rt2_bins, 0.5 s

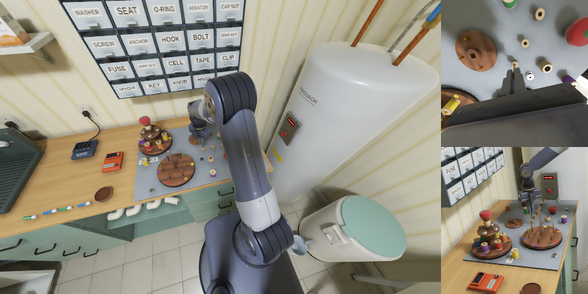R 553 134 84, 0 0 -100, -71 -71 0, 5. Base. Camera 23 145 700, 61 -13 -78, -20 -98 1

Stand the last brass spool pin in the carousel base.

0 85 170 146 127 128 134 254 128 128 128
